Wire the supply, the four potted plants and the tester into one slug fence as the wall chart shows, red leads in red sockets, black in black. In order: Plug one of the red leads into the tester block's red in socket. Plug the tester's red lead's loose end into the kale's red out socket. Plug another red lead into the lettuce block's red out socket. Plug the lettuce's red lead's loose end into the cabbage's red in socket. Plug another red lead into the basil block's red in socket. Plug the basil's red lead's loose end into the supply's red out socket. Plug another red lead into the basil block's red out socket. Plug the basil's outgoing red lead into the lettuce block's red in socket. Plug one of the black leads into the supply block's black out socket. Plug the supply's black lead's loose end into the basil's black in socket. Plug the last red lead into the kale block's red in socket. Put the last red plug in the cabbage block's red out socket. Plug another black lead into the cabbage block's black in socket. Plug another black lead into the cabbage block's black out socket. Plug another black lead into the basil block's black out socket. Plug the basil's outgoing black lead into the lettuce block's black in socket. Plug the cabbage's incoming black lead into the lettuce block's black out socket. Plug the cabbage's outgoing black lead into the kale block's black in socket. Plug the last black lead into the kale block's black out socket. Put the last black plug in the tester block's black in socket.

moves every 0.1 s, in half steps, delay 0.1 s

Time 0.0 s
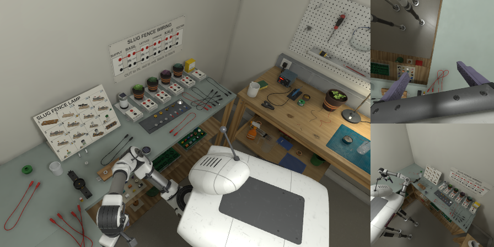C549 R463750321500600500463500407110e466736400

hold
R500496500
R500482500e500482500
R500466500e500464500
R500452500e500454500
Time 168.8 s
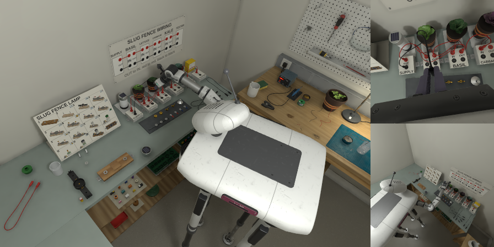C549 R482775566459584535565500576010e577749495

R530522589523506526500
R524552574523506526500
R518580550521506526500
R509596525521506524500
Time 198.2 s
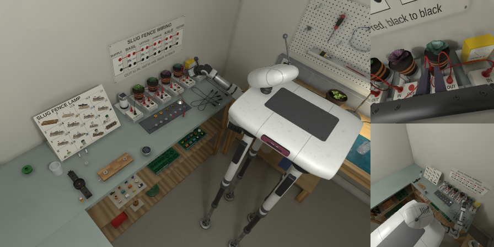C549 R530800643439554558570501572010e639796566

R500548500
R502522500
hold
hold
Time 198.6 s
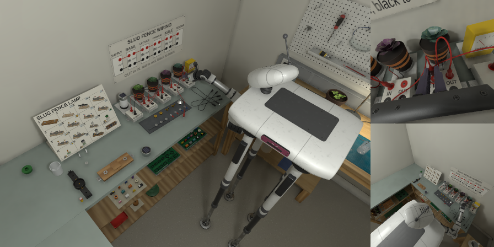C549 R530809643440554559570500572010e639803562

hold
hold
hold
hold
R496510500498500498500
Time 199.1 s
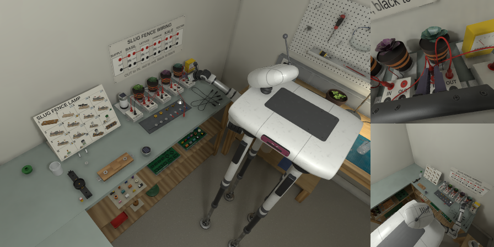C549 R530809643440554559570500572010e639803563

R494518501496500496500
R496518500498500496500
R498514498
R500512498
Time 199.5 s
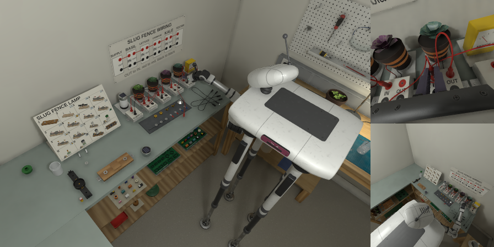C549 R529812643441556558570500572010e638803563

R500512500
R500512502
R500512502
R500514502
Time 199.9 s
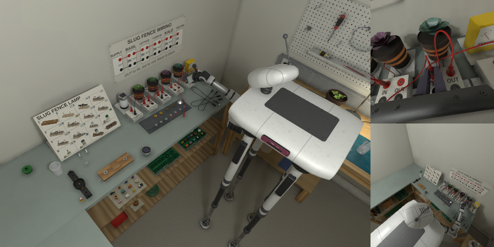C549 R529814643440556558570500572010e638804562

R500514502
Re502496502
hold
hold
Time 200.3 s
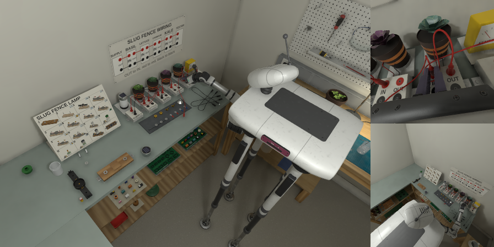C549 R529815643440556558570500572010e638805562

hold
R500516502
R500524502
R500528502
R498530502
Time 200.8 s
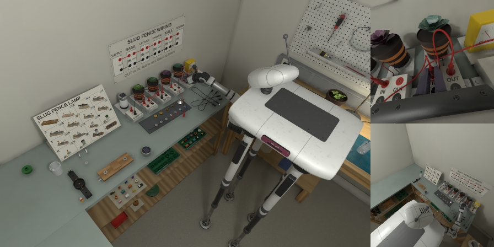C549 R529815643440555558570500572010e638805562

R498526502
hold
R498512502
R498502502
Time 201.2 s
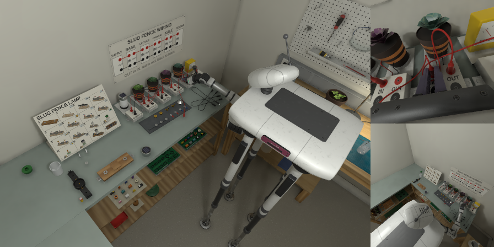C549 R529816643440554559570500572010e638806561

R498500502
R500498502
R500496502
hold
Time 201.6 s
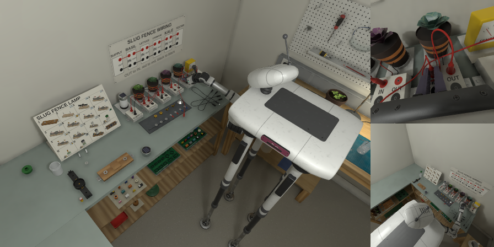C549 R529816643441556558570500572010e638805562

hold
R500496502500500500514
hold
hold
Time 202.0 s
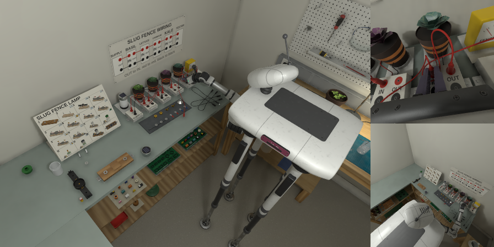C549 R529816643441557557570500572010e638804562

hold
hold
hold
R504500496
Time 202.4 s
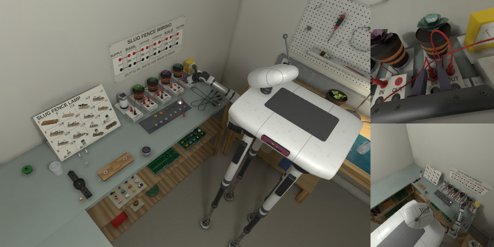C549 R529816643441557557570500572024e638804562

R509492489
R520480480500502500500
R533468468498502498500
R542460461493506493500
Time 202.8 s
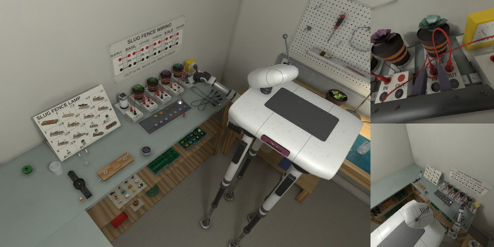C549 R532813640441557558570500571024e640804561

R544454459484512484500
R542448459476518479500
R540444461473520477500
R536446458471518477500
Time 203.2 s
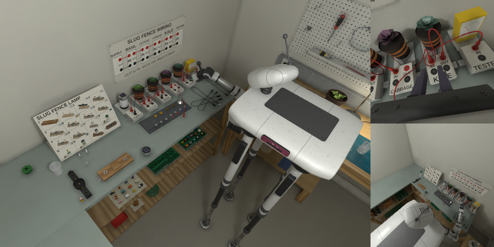C549 R541803631454570555577501564024e645796563

R527452451471518477500
R518462440470520479500
R504476429470520479500
R494490424470520479500
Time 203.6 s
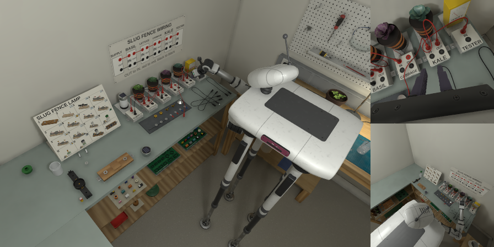C549 R546793620472585544585501552024e642781568

R486498423468518481500e460440522
R483504421468518483500e466424518
R483506421468520485500e471420511
R481508422466520486500e469422507
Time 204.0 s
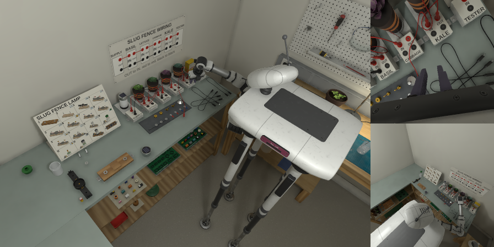C549 R543793604488596527592500540024e635769573

R482508424464520488500e468430505
R482510424464518488500e472438501
R480506424467518490500e470444501
R481510422467520492500e472476503
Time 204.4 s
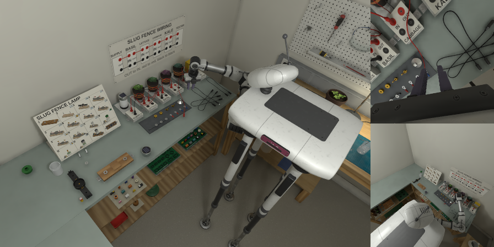C549 R539795588499600504596500527024e629754574

R482508424465520494500e475504507
R484512423465518494500e475524509
R484516425465518494500
R484524425465520496500
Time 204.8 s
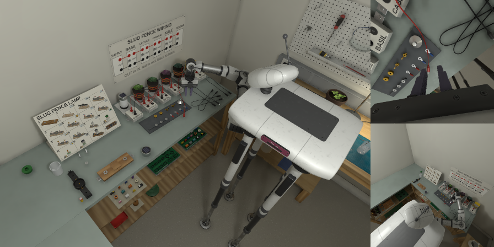C549 R535797572502598480599500513024e623753575

R482532429464520498500
R485542437464518500500
R489554451466518500500
R492552465472516499500
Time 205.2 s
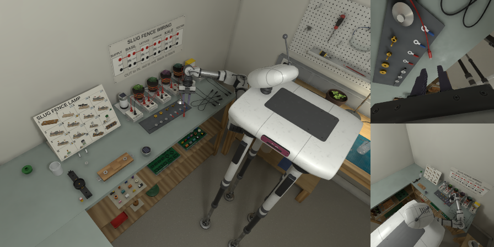C549 R532805558499589455600500498024e621762576

R496540478482510500500
R499522488492504501500
hold
hold
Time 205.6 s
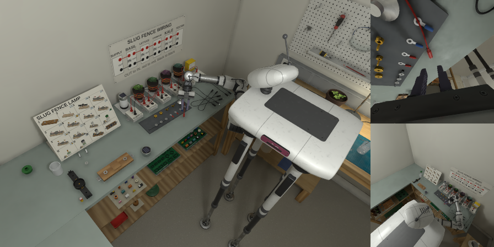C549 R531812554496584446600500492024e622771576

hold
R498526502
R498550502
R498560502500502500500
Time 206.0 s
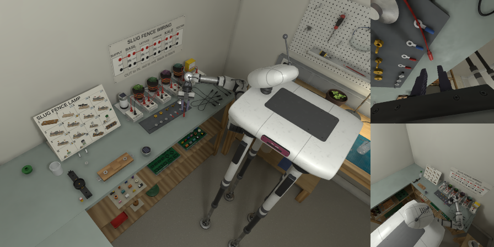C549 R531816554496584446600500492024e623772576

R500554502
R500540502
R500526500
R500518500500500500476
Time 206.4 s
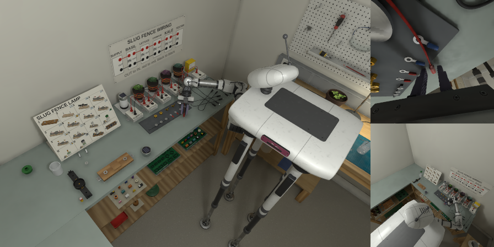C549 R531824554495584445600500491024e623777575

hold
hold
hold
hold
